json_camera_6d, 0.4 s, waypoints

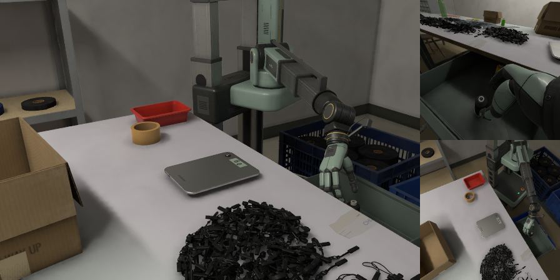R 373 145 1095, 34 94 3, -72 28 -63, 60, tips 15 9 124, 21 84 126, 4 84 125, -12 85 122. Camera 1269, -3 -93 -38
{"arm": {"position": [0.373, 0.145, 1.095], "rotation": [0.599, -0.198, -0.776, -0.723, 0.281, -0.631], "gripper": 0.060, "thumb": [0.015, 0.009, 0.124], "index": [0.021, 0.084, 0.126], "middle": [0.004, 0.084, 0.125], "ring": [-0.012, 0.085, 0.122]}}

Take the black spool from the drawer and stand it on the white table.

{"arm": {"position": [0.388, 0.191, 1.098], "rotation": [0.599, -0.197, -0.776, -0.724, 0.281, -0.630], "gripper": 0.050, "thumb": [0.015, 0.015, 0.124], "index": [0.021, 0.079, 0.126], "middle": [0.004, 0.080, 0.125], "ring": [-0.012, 0.079, 0.122]}}
